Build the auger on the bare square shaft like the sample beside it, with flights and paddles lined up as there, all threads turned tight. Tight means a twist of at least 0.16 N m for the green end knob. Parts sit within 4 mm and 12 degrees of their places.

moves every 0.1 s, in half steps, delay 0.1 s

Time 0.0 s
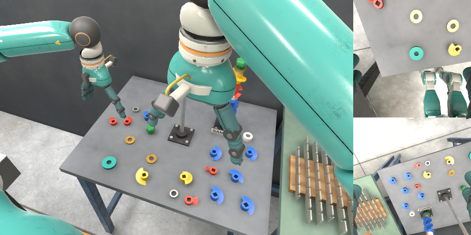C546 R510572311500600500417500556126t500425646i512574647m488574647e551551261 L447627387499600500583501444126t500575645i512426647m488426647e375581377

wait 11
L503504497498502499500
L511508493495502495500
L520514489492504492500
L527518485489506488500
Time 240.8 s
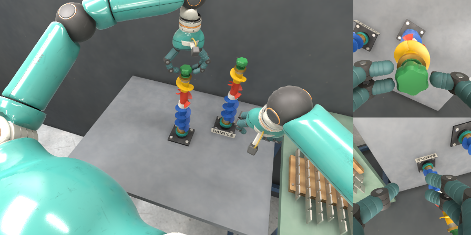C546 R557620353510586549413484547033t500475645i512525647m488524646e579582257 L512611408500600500403500476039t500529629i512472631m488472630e439568397

L501500498502394501500
L502500500502394500500e499486490
L500500500502394500500
L500500500500394500500e499484488
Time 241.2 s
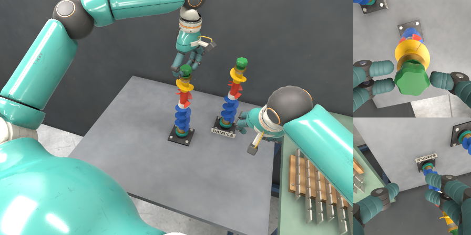C546 R557620353510587549413484547033t500475645i512525647m488524646e579582257 L512611408500600500448500415039t500529629i512472631m488472630e439565395

L502500500500396500500
L502500500502396500500
L502500500502394501500e501484487
L500500500502394501500
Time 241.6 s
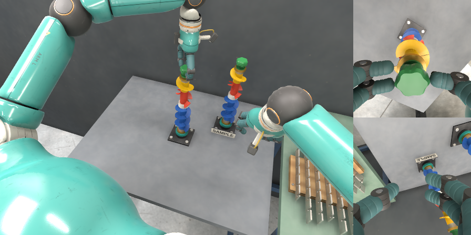C546 R557620353510587549413484547033t500475645i512525647m488524646e579582257 L512611408500600500523500403039t500529629i512472631m488472630e439562393

L502500500502394501500
L500502500500418500500t500495500i500505500m500505500
L500500502500460500500
Li500505500m500505500
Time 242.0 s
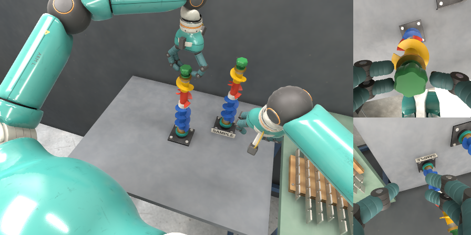C546 R557620353510587549413484547033t500475645i512525647m488524646e579582257 L513611407500600500581500442037t500528629i512473631m488473630e440559391

L500500500t500498500i500505500m500502500
Lt500498500i500505500m500499500
Lt500501499i500501499m500502499
Lt500497498i500504498m500506498
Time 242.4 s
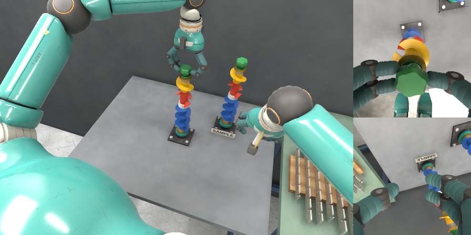C546 R557620353510587549413484547033t500475645i512525647m488524646e579582257 L512611408500600500584500445029t500524629i512479631m488476631e440559391

Lt500496498m500507498
L500500500500522500500t500494498i500505498m500507498
L500500498500564498500t500494497i500506497m500507497
L500500498498596499500t500493497m500507497
L500500498498606500500t500490496i500508497m500510497e500514508
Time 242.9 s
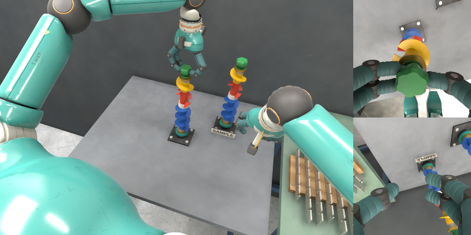C546 R557620353510586549413484547033t500475645i512525647m488524646e579582257 L512611408500600500571500429027t500523628i512480630m488478630e439560392

L500500500500606500500i500508497m500510497
L500500500500606498500i500508497m500510497
L498500500498606499500t500490495i500509497m500511496e499510511
L498500500498606500500t500489495
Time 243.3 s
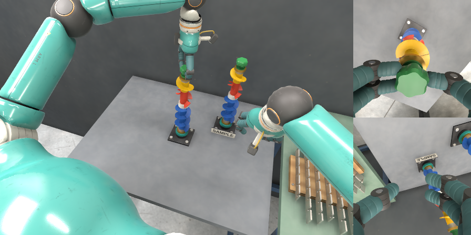C546 R557620353510586549413484547033t500475645i512525647m488524646e579582257 L512611407500600500500500400025t500522629i512481630m488479630e439564394

L498500500498606500500t500488494
L499500502498606500500t500487494i500510496m500512495e500514508
L499500502498608499500
L499500502498606500500t500487493
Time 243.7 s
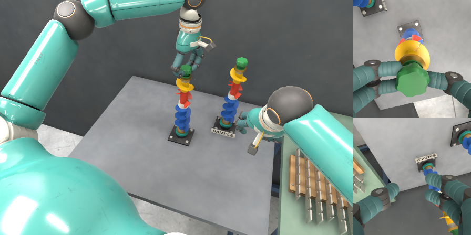C546 R557620353510586549413484547033t500475645i512525647m488524646e579582257 L512611407500600500429500429025t500523629i512481630m488480630e439566396

L499500504498606500500t500486493i500510495m500512495e500514506
L499500504498606500500
L499500504498606499500
L500500506498606499500e501510506
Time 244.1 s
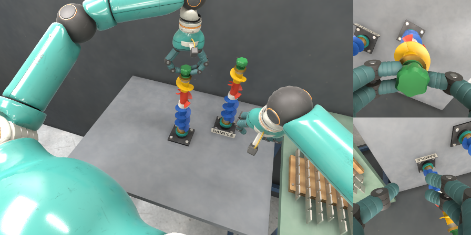C546 R557620353510586549413484547033t500475645i512525647m488524646e579582257 L512611407500600500400500500025t500523629i512481630m488480630e440569398

L500500506498606500500
L501500506500606500500
L501500506498606499500e503508503
L501500506498608499500
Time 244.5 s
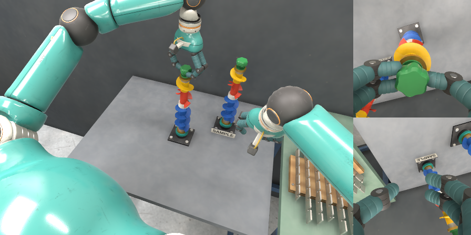C546 R557620353510586549413484547033t500475645i512525647m488524646e579582257 L512611407500600500429500571025t500522629i512481630m488480630e440572399

L503500505500606500500
L503500505500606500500
L505500505498606500500e506506499
L505500503498606500500
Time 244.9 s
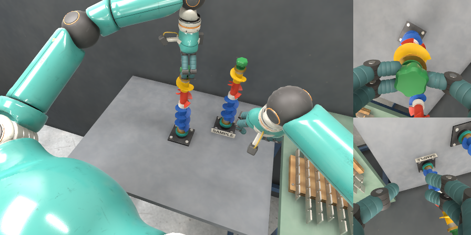C546 R557620353510586549413484547033t500475645i512525647m488524646e579582257 L512611408500600500500500600025t500522629i512481630m488479630e440575400

L505500503498606500500
L504500501498608500500e508508500
L504500501500584500500
L504500499500544498500
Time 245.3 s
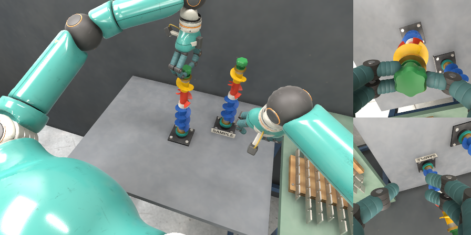C546 R557620353510586549413484547033t500475645i512525647m488524646e579582257 L512611408499600500570501571024t500521629i512480630m488479631e442576401

Lm500514493
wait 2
Lt500494497i500506498m500508497
Lt500499500i500501500m500501500
Lt500502500i500499500m500499500
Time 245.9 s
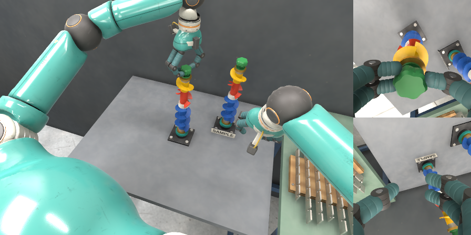C546 R557620353510587549413484547033t500475645i512525647m488524646e579582257 L512611409500600500582500558025t500521629i512481630m488478631e441577401

Lt500503500i500497500m500498500
Lt500503500i500497500m500497500
Lt500507500i500492499m500493499
Lt500508501i500489500m500492500
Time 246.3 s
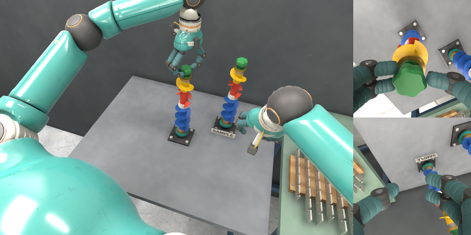C546 R557620353510587549413484547033t500475645i512525647m488524646e579582257 L512611408500600500583500556032t500525629i512477631m488474631e441577401

Li500491500m500495500
Lt500503500i500496500m500498500
hold
L500488500i500501500
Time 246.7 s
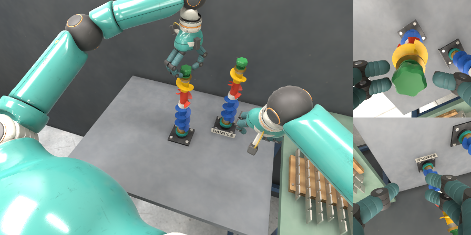C546 R557620353510586549413484547033t500475645i512525647m488524646e579582257 L512611408500600500583500556047t500532630i512468630m488469631e442577401

L500468500
L495452495e504468483
L484448487e487456483
L463452474e466460496
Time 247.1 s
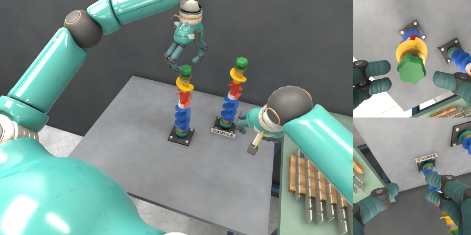C546 R557620353510587549413484547033t500475645i512525647m488524646e579582257 L512604407500600500583500556047t500532629i512468630m488469631e442573399

L440458458e438464508
L423470448e420464510
L417480441e414470510
L426490447
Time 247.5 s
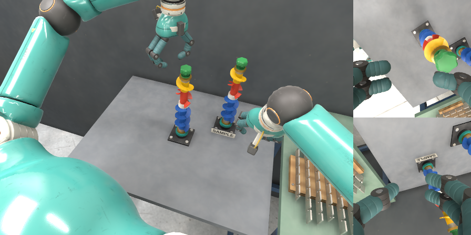C546 R557620353510587549413484546033t500475645i512525647m488524646e579582257 L498596398501600500583499556047t500532629i512468630m488469631e430565399

L444494461
L467498477499500502500
hold
L500500498
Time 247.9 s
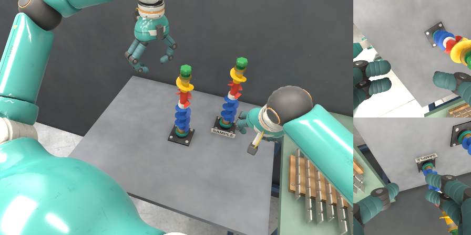C546 R557620353510586549413484547033t500475645i512525647m488524646e579582257 L488595391500600500583500556047t500532629i512468630m488469631e418563401

hold
hold
hold
hold
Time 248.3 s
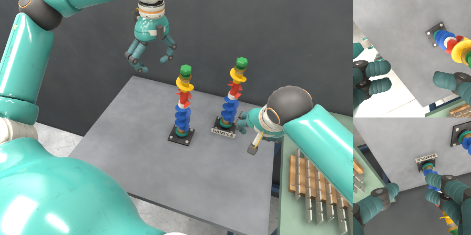C546 R557620353510587549413484547033t500475645i512525647m488524646e579582257 L488595391500600500583500556047t500532629i512468630m488469631e419563401

hold
hold
hold
hold
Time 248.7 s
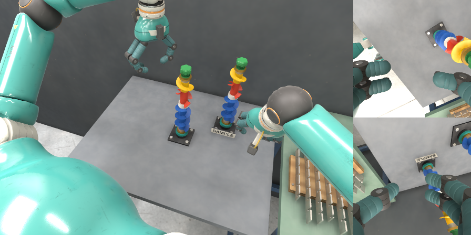C546 R557620353510586549413484547033t500475645i512525647m488524646e579582257 L488595391500600500583500556047t500532629i512468630m488469631e419563401

done
